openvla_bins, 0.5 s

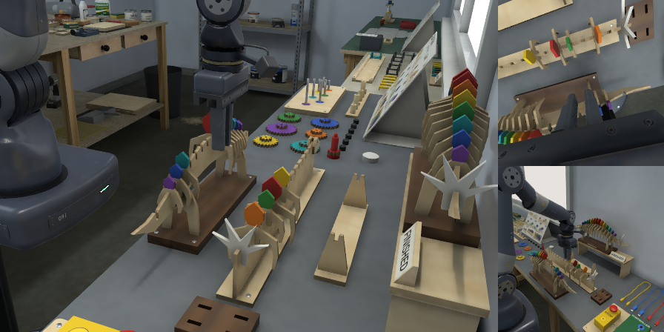R -45 -42 780, -4 91 42, -34 38 -86, 15. Base. Camera 491, 4 -91 -42

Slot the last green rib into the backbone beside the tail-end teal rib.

183 166 123 128 128 128 34 128 128 128
